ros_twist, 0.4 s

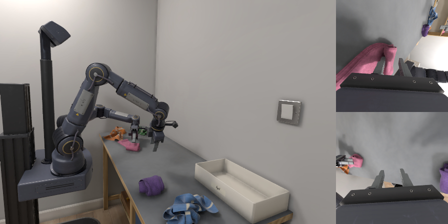R 458 -267 910, 4 47 -88, -8 -88 -47, 44. L 469 124 805, -28 -76 -59, -20 -55 81, 38. Base. Camera 87 -1167 1231, 44 89 -14, 90 -44 4

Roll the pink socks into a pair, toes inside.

right_twist: {linear: {x: 0.000, y: 0.000, z: 0.000}, angular: {x: 0.00, y: 0.00, z: 0.00}}
right_gripper: {position: 0.044}
left_twist: {linear: {x: -0.002, y: -0.007, z: 0.009}, angular: {x: 0.01, y: 0.00, z: 0.00}}
left_gripper: {position: 0.053}
cmd_vel: {linear: {x: 0.000, y: 0.000}, angular: {z: 0.000}}
